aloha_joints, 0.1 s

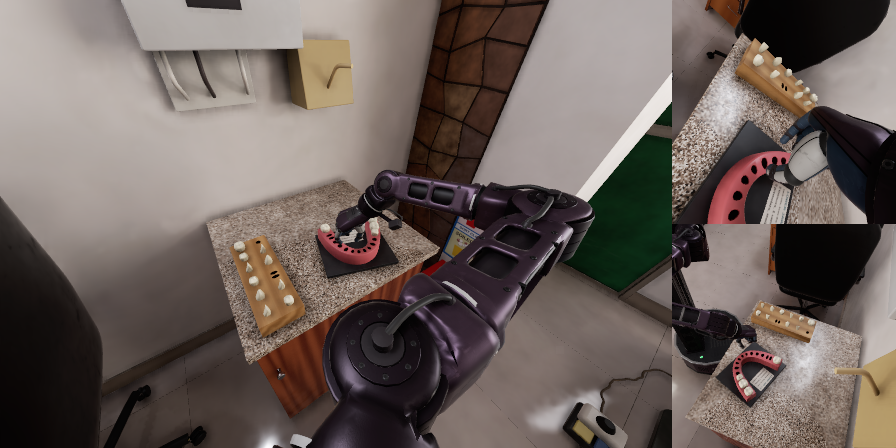R joints 83 129 -93 108 117 -52 -66, 215 -521 114, 6 -20 -98, 87 49 -5, 20, tips 12 17 104, 13 62 105, 6 37 62, -8 33 55, -18 32 50. Torso joints 570. Base. Head -69 39. Camera 80 -83 543, 29 -72 -63, -93 -37 0
[1.446, 2.249, -1.631, 1.877, 2.034, -0.910, -1.153, 0.25, 0.012, 0.017, 0.104, 0.013, 0.062, 0.105, 0.006, 0.037, 0.062, -0.008, 0.033, 0.055, -0.018, 0.032, 0.050, 0.570, 0.000, 0.000, 0.000, -1.197, 0.679]

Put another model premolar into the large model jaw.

[1.412, 2.204, -1.612, 2.057, 1.997, -0.865, -1.062, 0.26, 0.013, 0.016, 0.104, 0.013, 0.062, 0.105, 0.006, 0.037, 0.062, -0.008, 0.033, 0.056, -0.018, 0.032, 0.050, 0.570, 0.000, 0.000, 0.000, -1.197, 0.679]
